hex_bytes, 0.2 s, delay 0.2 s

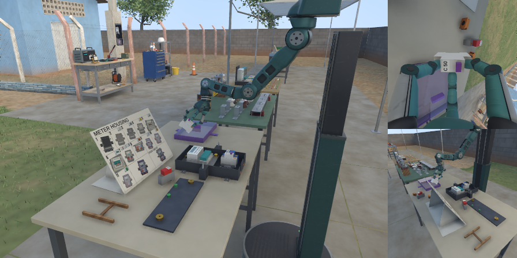R -22 497 1517, -61 79 10, -58 -53 62, 30, tips 0 -32 152, 28 16 152, -5 3 143. Base. Camera 646, 0 34 94, 100 0 0

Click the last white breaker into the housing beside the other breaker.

90A74C7EC98EA1B472E58800800800800800800800800800800800800
